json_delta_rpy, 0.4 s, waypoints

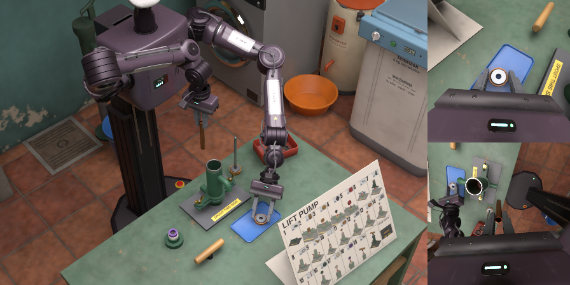R 346 -52 318, 0 0 -100, -97 -23 0, 15. L 608 -49 27, 28 -66 -70, -92 -39 0, 43. Base. Camera 1274 -976 1547, -48 51 -71, 74 67 -3

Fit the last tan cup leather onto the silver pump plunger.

{"right": {"position": {"x": 0.2, "y": 0.0, "z": 0.3}, "rotation": {"roll": -0.1, "pitch": 0.0, "yaw": 0.0}, "grip": 0.00}, "left": {"position": {"x": -3.8, "y": 2.8, "z": 25.9}, "grip": 0.26}, "base": {"forward": 0.0, "left": -0.1, "turn_left": 0.0}}
